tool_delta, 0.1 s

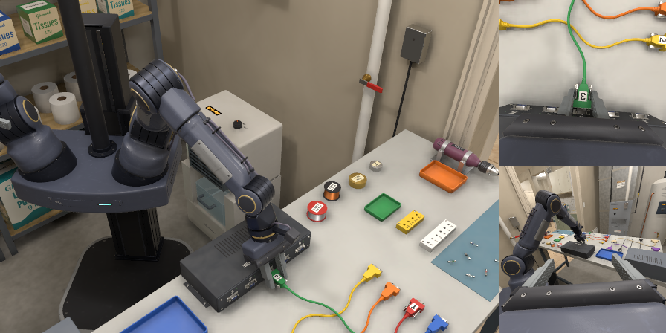R -568 635 871, 95 19 -24, -25 3 -97, 110. L 63 928 730, 23 94 -25, -75 0 -66, 31. Camera 1817, 0 63 78, 100 0 0

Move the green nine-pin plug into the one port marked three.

R500500500500500500500 L489500498500499500470
